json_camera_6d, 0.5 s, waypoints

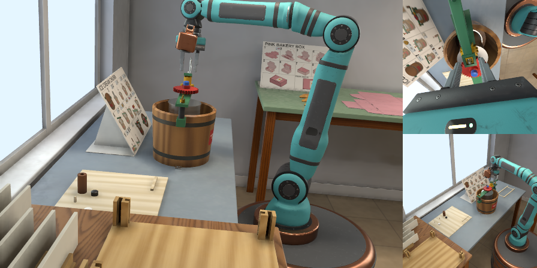R -49 -253 1737, -9 99 14, 100 10 -2, 40. Base. Camera 645, 8 -95 -31
{"arm": {"position": [-0.049, -0.253, 1.737], "rotation": [0.035, -0.139, 0.990, 0.995, 0.097, -0.021], "gripper": 0.040}, "base": [0.000, 0.000, 0.000]}

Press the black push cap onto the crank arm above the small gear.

{"arm": {"position": [-0.089, -0.228, 1.656], "rotation": [-0.045, -0.168, 0.985, 0.995, 0.077, 0.059], "gripper": 0.040}, "base": [0.000, 0.000, 0.000]}
